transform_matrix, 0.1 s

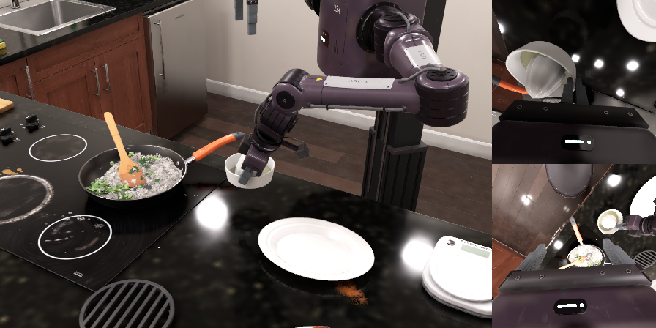R 376 17 396, 0 0 -100, 0 100 0, 110. L 440 249 94, 27 -33 -90, 49 85 -17, 3. Camera 740 1345 807, -23 -83 -51, -96 26 0
right matrix: -1.000 0.000 -0.001 0.376 0.000 1.000 -0.001 0.017 0.001 -0.001 -1.000 0.396; gripper: 0.110
left matrix: -0.827 0.491 0.274 0.440 0.397 0.855 -0.334 0.249 -0.398 -0.167 -0.902 0.094; gripper: 0.003

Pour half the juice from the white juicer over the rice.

right matrix: -1.000 0.000 0.000 0.376 0.000 1.000 0.000 0.017 0.000 0.000 -1.000 0.396
left matrix: -0.827 0.491 0.273 0.458 0.396 0.854 -0.338 0.245 -0.399 -0.171 -0.901 0.099; gripper: 0.000
